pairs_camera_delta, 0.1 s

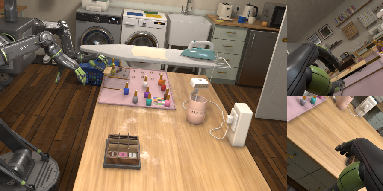R -337 -64 1435, -10 90 41, 98 3 19, 96, tips 15 -12 123, 21 106 124, 4 106 125, -13 107 122, -28 104 102. L -250 -179 1979, 73 65 23, -68 65 34, 24, tips 15 -27 125, 24 -66 126, 6 -67 125, -10 -40 66, -21 -39 60. Base. Camera 1626, 11 -91 -41

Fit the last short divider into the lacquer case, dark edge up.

R: position x=+0 y=+0 z=+0 thumb thumb_x=+0 thumb_y=+0 thumb_z=+0 | L: position x=+10 y=+7 z=+2 rotation rx=-0.1 ry=+0.1 rz=+0.1 grip=+1 thumb thumb_x=+0 thumb_y=+0 thumb_z=+0 index index_x=+0 index_y=+0 index_z=+0 middle middle_x=+0 middle_y=+0 middle_z=+0 ring ring_x=+0 ring_y=+0 ring_z=+0 little little_x=+0 little_y=+0 little_z=+0 | base forward=+0 left=+0 turn_left=+0.0
